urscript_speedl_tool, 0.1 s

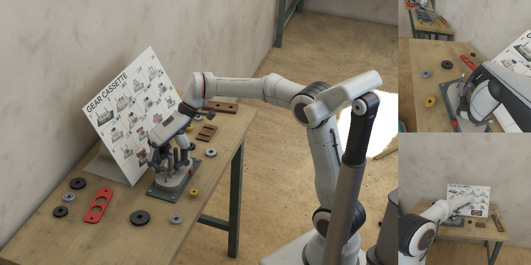R -100 1199 1327, 6 97 -25, -94 -2 -33, 9, tips 24 44 155, 25 85 157, 9 64 89, -14 61 79, -31 60 72. Base. Camera 1246, 0 62 79, 100 1 0

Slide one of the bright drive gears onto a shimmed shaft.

speedl(in_tool([0.000, 0.000, 0.000, 0.00, 0.00, 0.00]), a=5)
rq_move(255)
set_thumb([-0.002, -0.069, 0.040])
set_index([-0.011, 0.060, 0.031])
set_middle([0.000, 0.000, 0.000])
set_ring([0.000, 0.000, 0.000])
set_little([0.000, 0.000, 0.000])
set_base([0.000, 0.000, 0.00])
